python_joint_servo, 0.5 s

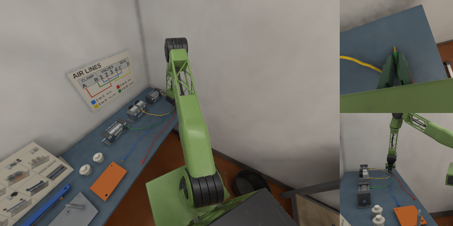R joints 14 59 113 51 -32 -11, 848 -297 7, 34 -50 -79, -83 -56 0, 13. Torso joints 805. Base. Head -23 47. Camera 14 163 877, 63 -27 -73, -39 -92 0
arm.servo_j([0.243, 1.034, 1.966, 0.882, -0.555, -0.185])
arm.gripper.move(0.013)
torso.move(0.805)
base.move(0.000, 0.000, 0.000)
head.move(-0.403, 0.815)

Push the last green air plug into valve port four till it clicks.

arm.servo_j([0.247, 0.915, 2.041, 0.479, -0.483, -0.145])
arm.gripper.move(0.000)
